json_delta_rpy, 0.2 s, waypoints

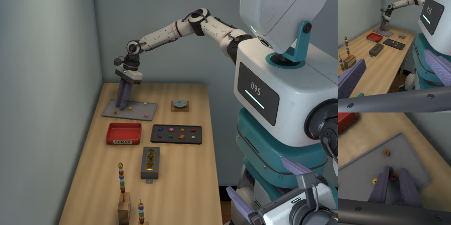R 383 -662 843, 34 13 -93, 34 -94 0, 22. L 279 258 1180, -6 -95 -32, -96 -4 29, 128. Base. Camera 677 799 1780, -28 -79 -55, -94 34 -1

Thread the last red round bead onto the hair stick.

{"right": {"position": {"x": -0.3, "y": -0.9, "z": -2.0}, "rotation": {"roll": -0.1, "pitch": 0.0, "yaw": 0.0}, "grip": 0.07}, "left": {"position": {"x": -0.1, "y": 0.3, "z": 0.0}}}
